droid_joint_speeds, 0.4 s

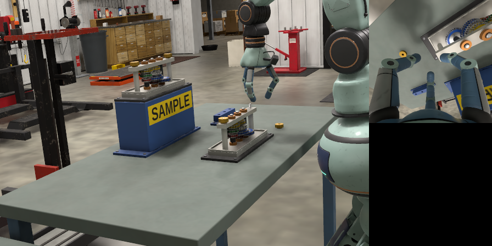R joints 37 0 138 10 35 -51, 229 -177 131, 1 1 -100, 100 10 1, 46, tips 0 -31 146, 27 15 147, -26 16 146. Torso joints 272. Base. Camera 262 1411 438, 12 -96 -23, -99 -11 -8

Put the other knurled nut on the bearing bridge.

[0.49, 0.29, 0.01, 0.14, -0.24, -1.99, 0.67, 0.000, 0.000, 0.000, 0.000, 0.000, 0.000, 0.000, 0.000, 0.000, 0.000, 0.000, 0.000, 0.000]
